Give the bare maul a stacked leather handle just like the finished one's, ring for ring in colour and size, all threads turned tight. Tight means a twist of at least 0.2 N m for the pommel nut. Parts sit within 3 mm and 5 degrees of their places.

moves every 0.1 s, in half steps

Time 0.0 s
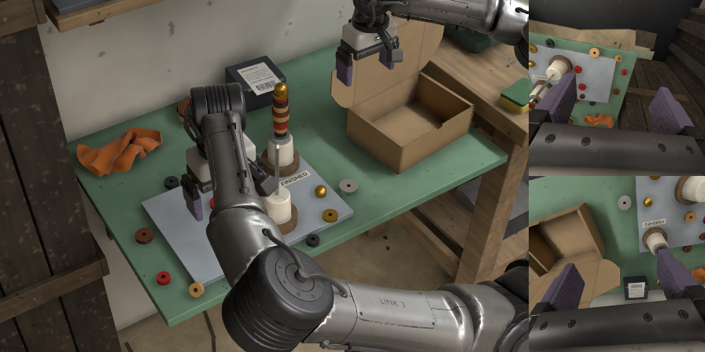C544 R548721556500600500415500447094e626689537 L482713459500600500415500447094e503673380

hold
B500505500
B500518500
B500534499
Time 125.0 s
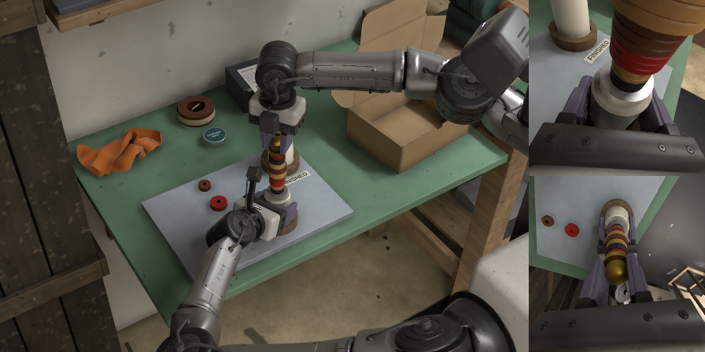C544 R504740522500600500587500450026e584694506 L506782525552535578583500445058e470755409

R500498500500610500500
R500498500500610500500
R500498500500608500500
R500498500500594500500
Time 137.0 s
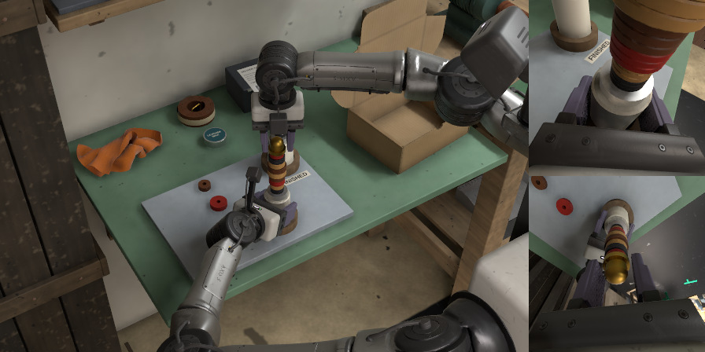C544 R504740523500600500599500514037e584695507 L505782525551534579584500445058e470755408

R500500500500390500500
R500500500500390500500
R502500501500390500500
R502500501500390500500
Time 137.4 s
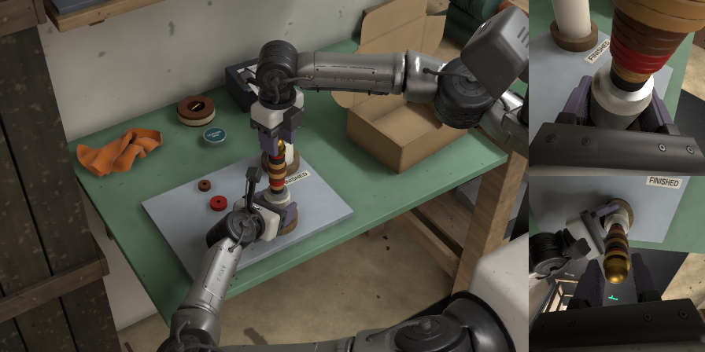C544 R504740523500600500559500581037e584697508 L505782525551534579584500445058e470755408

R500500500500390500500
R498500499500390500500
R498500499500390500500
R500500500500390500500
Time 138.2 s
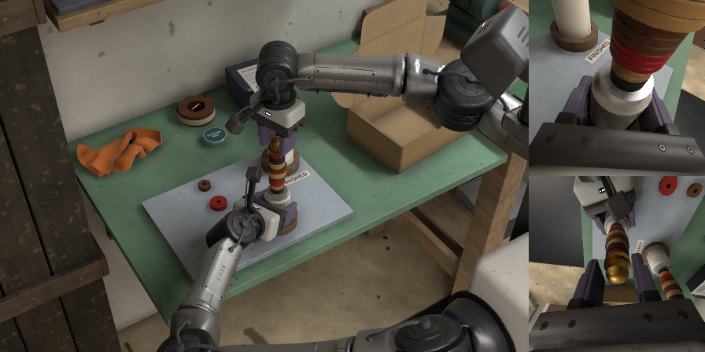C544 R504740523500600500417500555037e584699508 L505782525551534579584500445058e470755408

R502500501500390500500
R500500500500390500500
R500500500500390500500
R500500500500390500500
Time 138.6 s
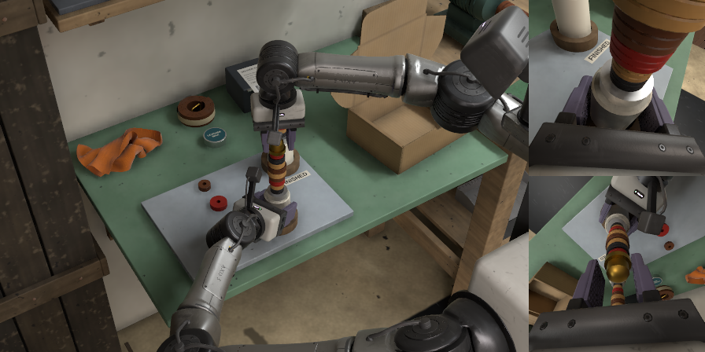C544 R504740523500600500402500478037e584700509 L505782525551534579584500445058e470755408

R500500500500390500500
R500500500500392500500
R500500500500408500500
R500500500500428500500
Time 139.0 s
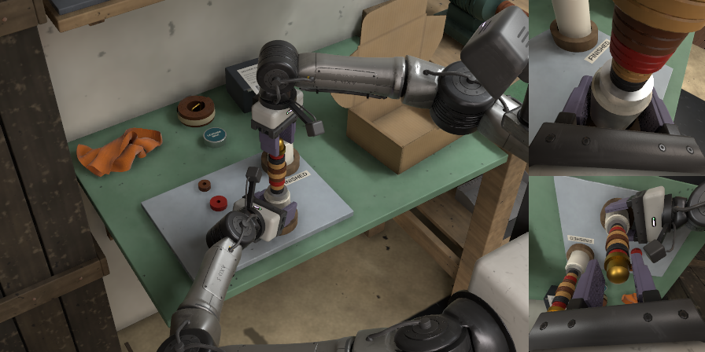C544 R504740523500600500444500417037e584701510 L505782525551534579584500445058e470755408

R500500500500460500500
R500500500500486500500
hold
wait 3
R500502500
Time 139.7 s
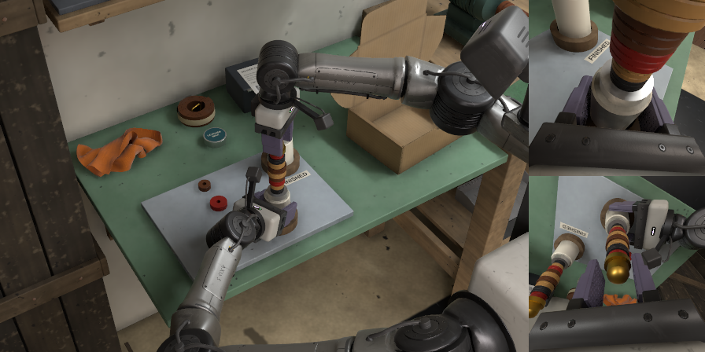C544 R504740523500600500460500408037e584702510 L505782525551534579584500445058e470755408

hold
hold
hold
R498500499500502500463
R498500499500508500500
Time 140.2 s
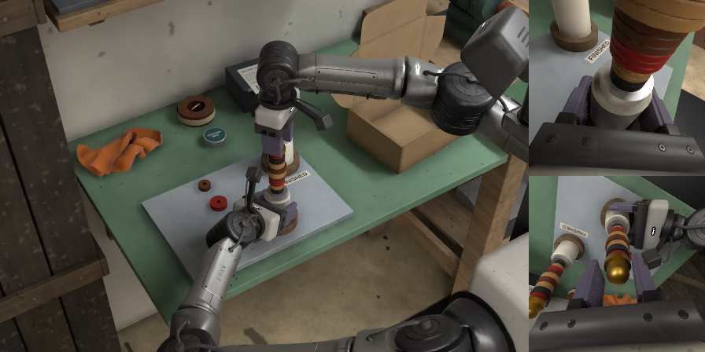C544 R504740523500600500460500408037e584702510 L505782525551534579584500445058e470755408

R500500500500516500500
R499500502500526500500
R499500502500542500500
R500500500500562500500
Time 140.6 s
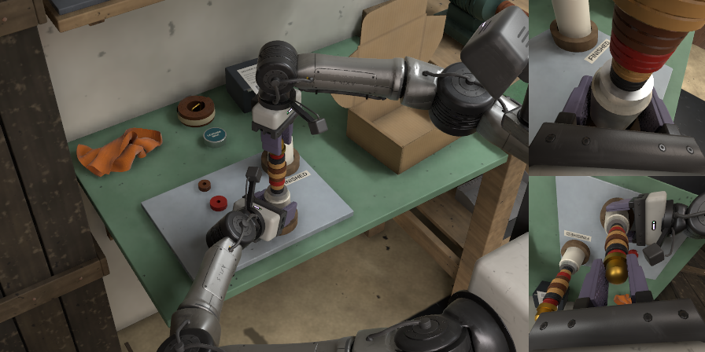C544 R504740523500600500447500415027e584702509 L505782525551534579584500445058e470755408

R500500500500584500500
R500500500500600500500
R500500500500608500500
R500500500500610500500
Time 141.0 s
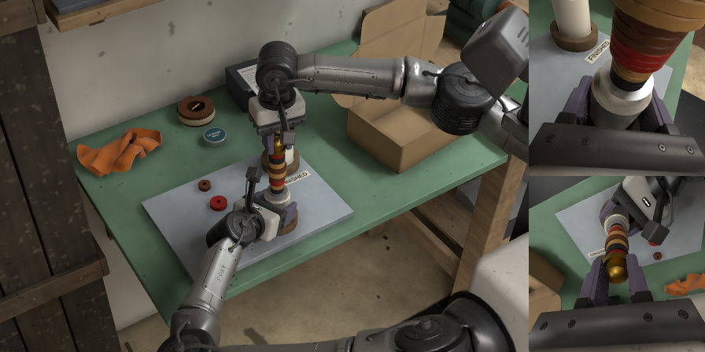C544 R504740523500600500407500464026e584701509 L505782525552534579584500445058e470755408

R500500500500610500500
R500500500500610500500
R500500500500610500500
R500500500500612500500e501488496
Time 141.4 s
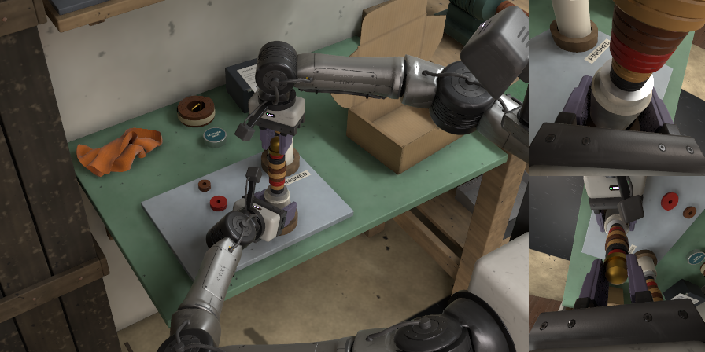C544 R504740523500600500409500542026e584700509 L505782525552534579584500445058e470755408

R500500500500612500500
R500500500500610500500
R502498501500610500500
R502498501500610500500
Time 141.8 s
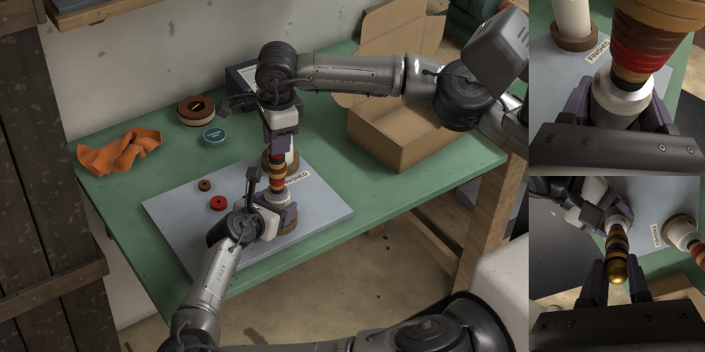C544 R504740522500600500468500595026e584698508 L505782525551534579584500445058e470755408

R499498502500610500500
R500498500501610498500
R500498500501610498500
R502498501500610500500
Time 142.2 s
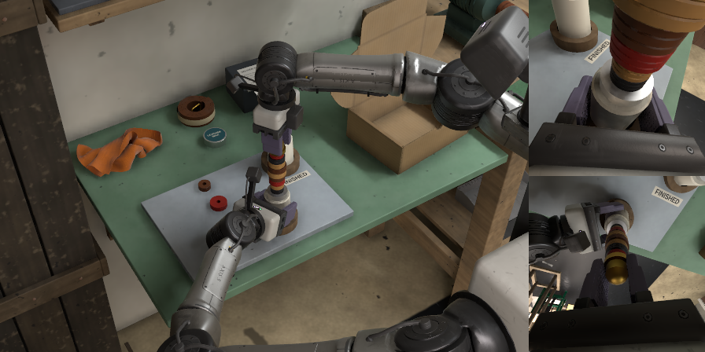C544 R504740523500600500554500584026e584697507 L505782525551534579584500445058e470755408

R500498500500612500500
R500498500500610500500
R500498500501610498500
R500498500501610498500
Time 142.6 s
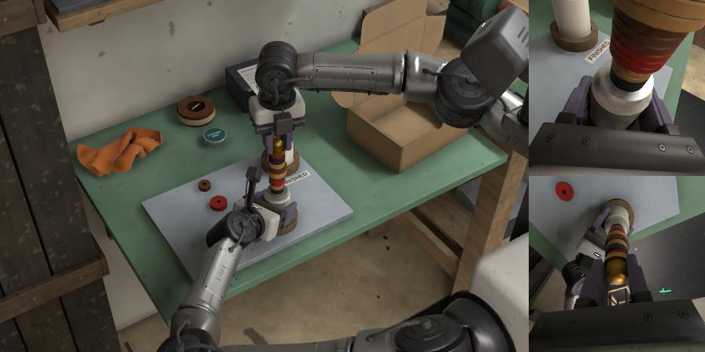C544 R504740523500600500598500518026e584696507 L505782525551534579584500445058e470755408

R500498500500610500500
R500498500500610500500e498486492
R500498500500610500500
R500498500501610498500
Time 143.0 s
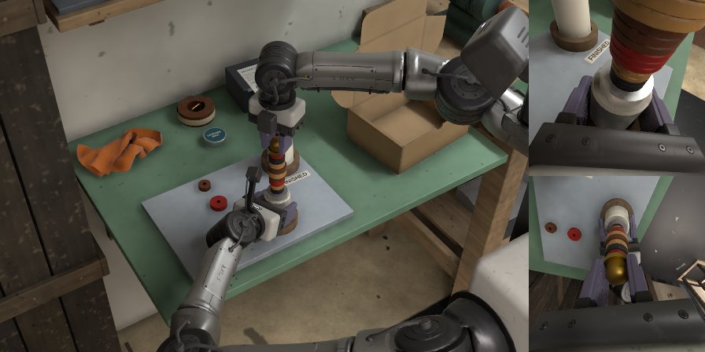C544 R504740523500600500581500442026e584694506 L505782525551534579584500445058e470755408

R500498500501610498500
R500498500500608500500
R502498501500592500500
R499498502500572500500
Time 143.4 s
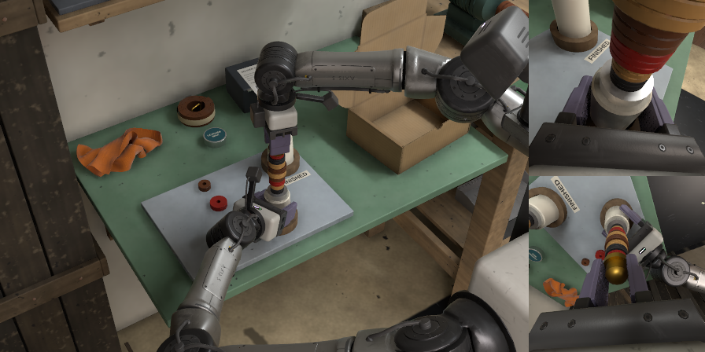C544 R504740523500600500526500403026e583693505 L505782525551534579584500445058e470755408

R499498502500542500500
hold
hold
hold
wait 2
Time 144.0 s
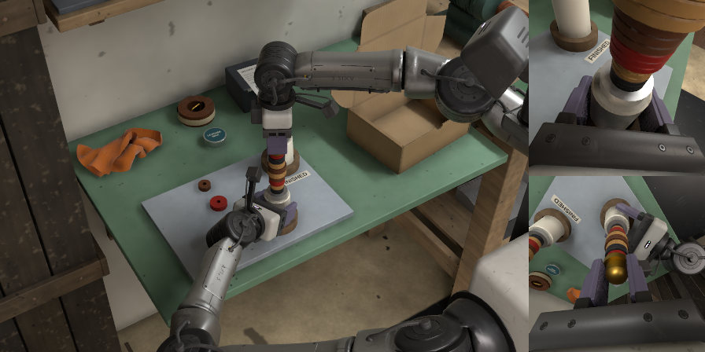C544 R504740523500600500501500400026e583693504 L505782525551534579584500445058e470755408

R499496502
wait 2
R502496501500498500511
R502496501500492500500
R499496502502484501500
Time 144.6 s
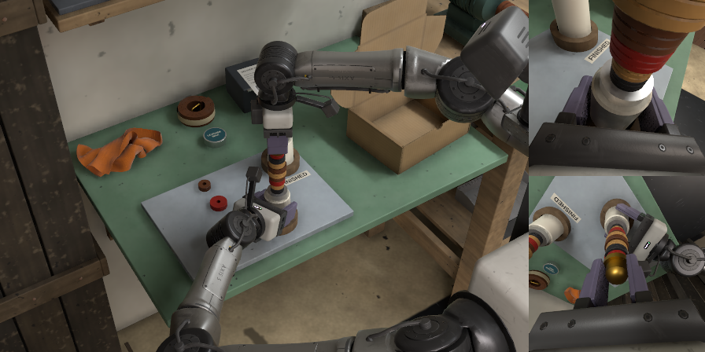C544 R504740523500600500503500400026e583693504 L505782525551534579584500445058e470755408

R499496502500474500500
R500498500500456500500
R501502498500438500500
R501502498500418500500
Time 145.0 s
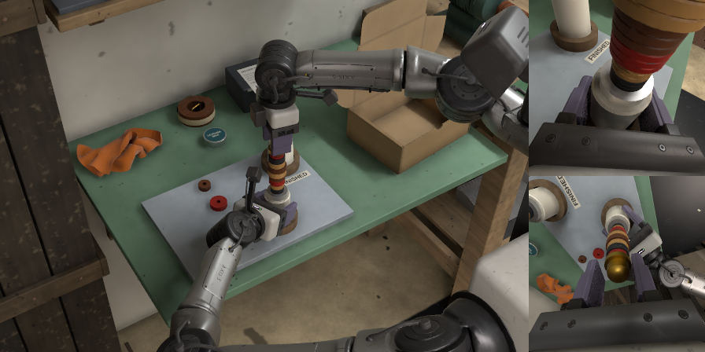C544 R504740523500600500540500408037e583693505 L505782525551534579584500445058e470755408

R500502500500404500500
R498500499500398500500
R500500500500396500500
R500500500500396500500
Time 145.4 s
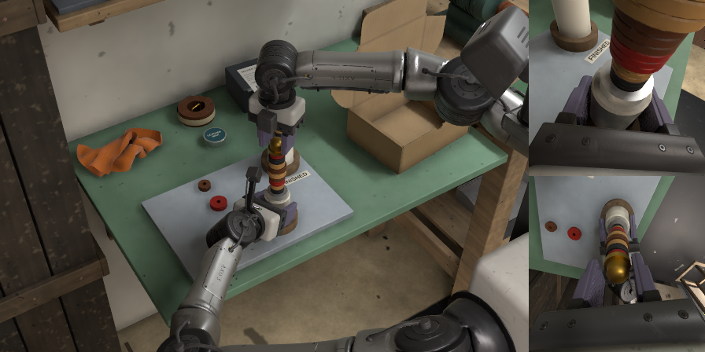C544 R504740523500600500592500460037e584695506 L505782525551534579584500445058e470755408

R500500500500396500500
R500500500500396500500
R500500500500396500500
R500500500500396500500
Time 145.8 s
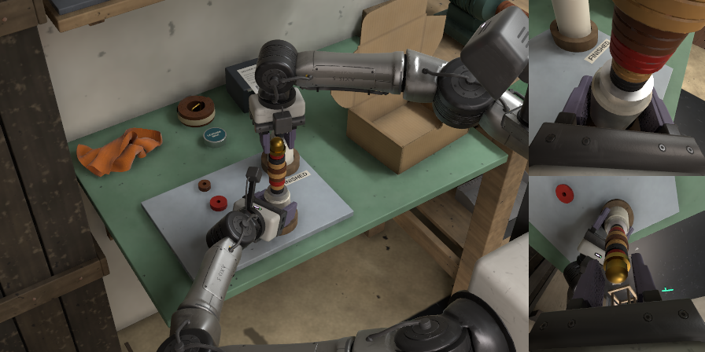C544 R504740523500600500594500535037e584696507 L505782525551534579584500445058e470755408

R500500500500396500500
R500500500500396500500
R500500500500396500500
R500500500500396500500
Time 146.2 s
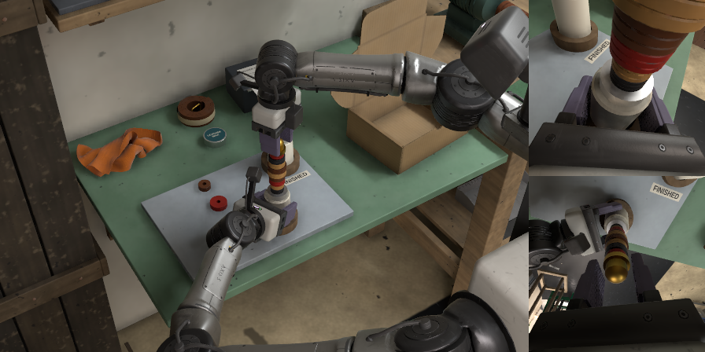C544 R504740523500600500544500590037e584698507 L505782525551534579584500445058e470755408

R500500500500394500500
R500500500500396500500
R500500500500396500500
R500500500500396500500e502498501
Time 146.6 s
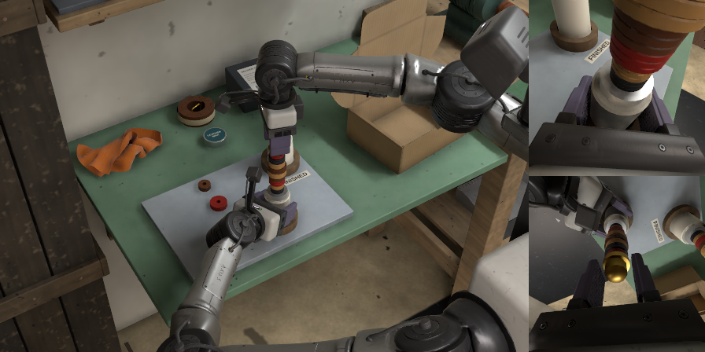C544 R504740523500600500469500595037e584699508 L505782525551534579584500445058e470755408

R500500500500396500500
R500500500500396500500
R500500500500394500500
R500500500500396500500
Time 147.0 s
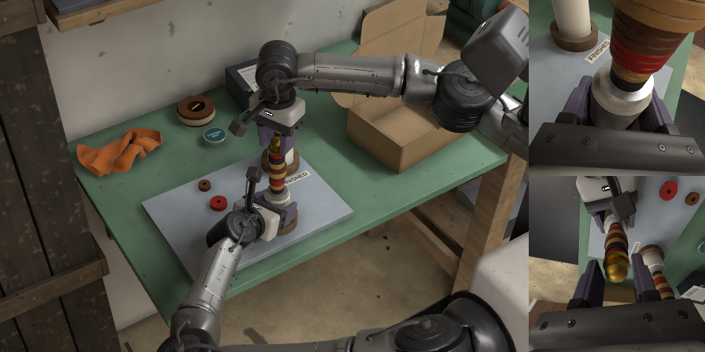C544 R504740523500600500412500547037e584699508 L505782525551534579584500445058e470755408

R500500500500398500500
R500502500500412500500
R500500500498432499500
R498500499500462500500
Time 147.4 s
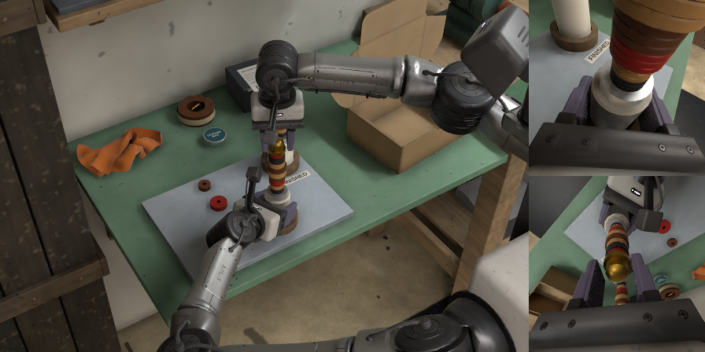C544 R504740523500600500400500491037e584700509 L505782525551534579584500445058e470755408

R498500499500486500500
hold
hold
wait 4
R500502500
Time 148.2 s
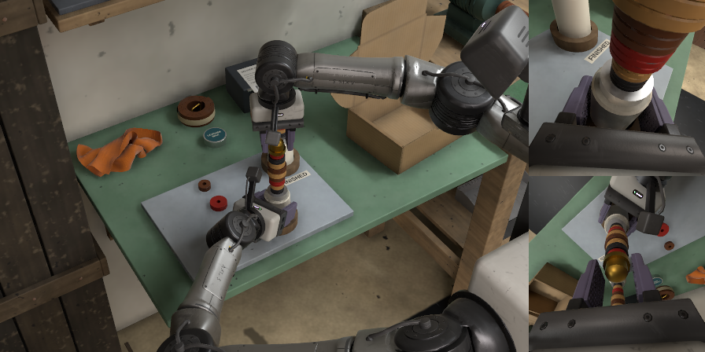C544 R503740523500600500401500489037e584701508 L505782525551534579584500445058e470755408

hold
hold
hold
R500500500500504500463
R500500500500508500500
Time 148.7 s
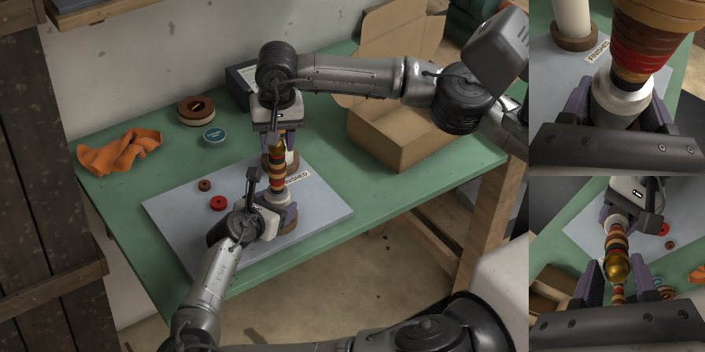C544 R503740523500600500401500490037e584701509 L505782525551534579584500445058e470755408

R501498498500516500500
R501498498500526500500
R500500500500544500500
R500500500500560500500
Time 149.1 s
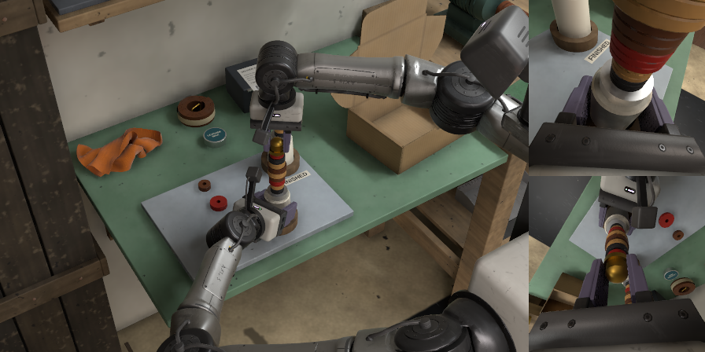C544 R504740523500600500400500510027e584700509 L505782525551534579584500445058e470755408

R500500500500580500500
R500500500500596500500
R500500500500602500500
R500500500500604500500
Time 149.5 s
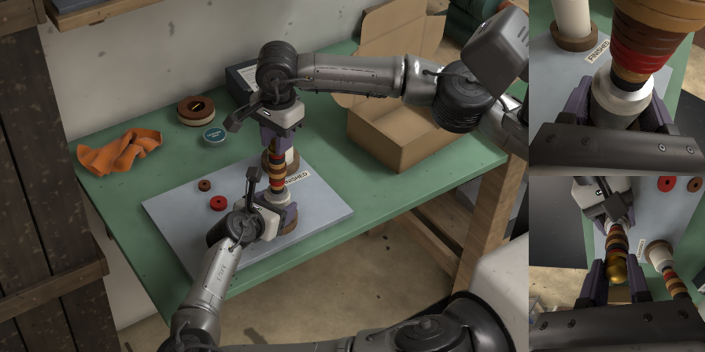C544 R504740523500600500434500575026e584700509 L505782525551534579584500445058e470755408

R500500500500604500500
R500500500500604500500
R500500500500604500500e499488494
R500500500500606500500
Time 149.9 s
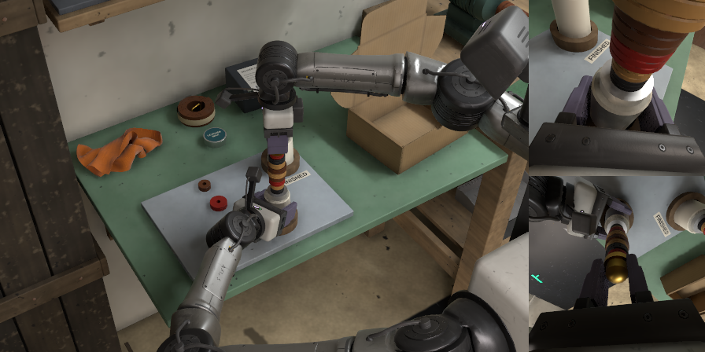C544 R504740523500600500504500600026e584698508 L505782525551534579584500445058e470755408

R500500500500604500500
R500500500500604500500
R500500500500604500500
R502500501500604500500
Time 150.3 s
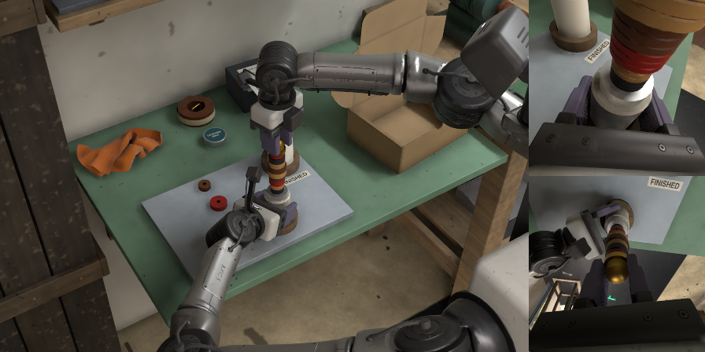C544 R504740523500600500571500570027e584697507 L505782525552534578583500445058e470755408

R502500501500598500500
R499500502500590500500
R499500502500580500500
R500500500500572500500
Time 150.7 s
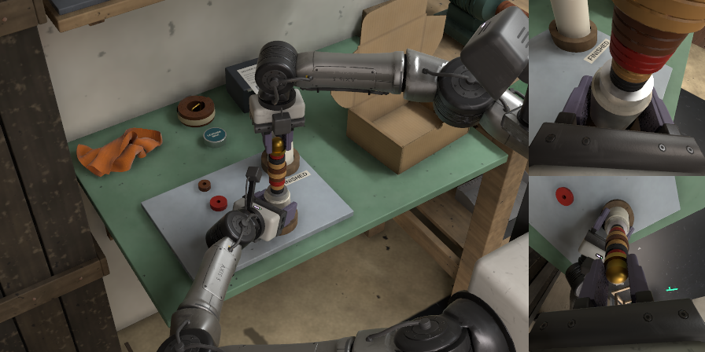C544 R504740523500600500599500516027e584696507 L505782525552534578583500445058e470755408

R500500500500566500500
R500500500500562500500
R500500500500558500500
R501500498500552500500
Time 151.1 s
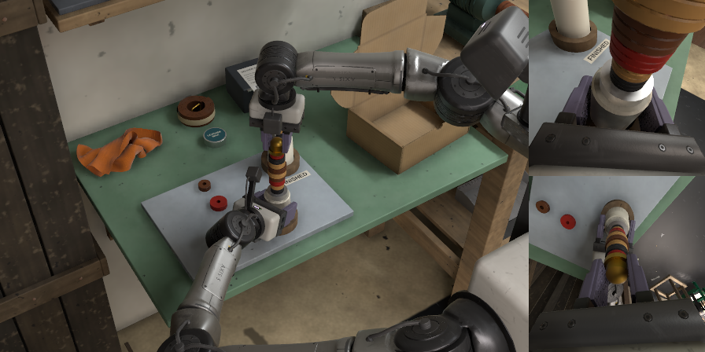C544 R504740523500600500597500478027e584695506 L505782525552534578583500444058e470755408

R500500500500544500500
R500500500500536500500
R500500500500522500500
hold
